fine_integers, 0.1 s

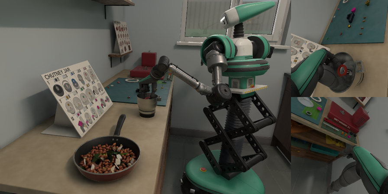R 471 -270 959, 0 0 -100, 90 43 0, 96, tips 15 -12 123, 21 106 124, 4 106 125, -13 107 122, -28 104 102. L 130 631 902, 0 9 -100, -100 -2 0, 19, tips 15 -23 124, 15 -70 125, 7 -45 63, -10 -43 56, -22 -42 51. Base. Camera -697 1223 1244, 78 -54 -32, -56 -83 3
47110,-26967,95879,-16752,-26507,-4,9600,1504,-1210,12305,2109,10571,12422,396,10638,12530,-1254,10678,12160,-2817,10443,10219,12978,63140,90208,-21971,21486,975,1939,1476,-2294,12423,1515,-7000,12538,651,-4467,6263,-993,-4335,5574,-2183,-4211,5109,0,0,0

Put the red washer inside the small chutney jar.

47104,-26969,95902,-16752,-26510,-5,9600,1492,-1200,12307,2112,10562,12425,393,10631,12533,-1256,10666,12164,-2816,10434,10224,13010,63019,89272,-21981,21465,1012,432,1569,-3277,12254,1626,-6036,12351,652,-4469,6255,-1023,-4277,5586,-2125,-4171,5116,0,1,1
